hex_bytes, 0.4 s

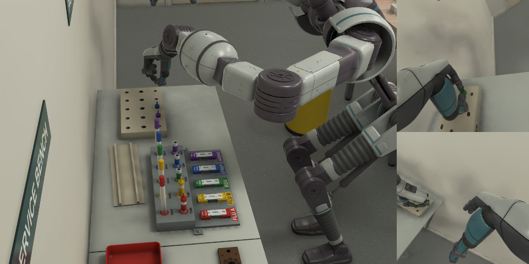R -82 732 1902, 0 100 0, -99 0 -11, 119, tips 21 -14 152, 30 130 154, 6 130 155. L -145 944 1679, -16 99 -3, 65 8 -76, 2, tips 24 -41 133, 27 -71 135, 9 -55 79. Camera 1014, 1 57 82, 100 -1 0

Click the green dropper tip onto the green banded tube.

8007FF800800800800000800800800800800800800800800675BC76917F780A827FF4800800800800800800800800800
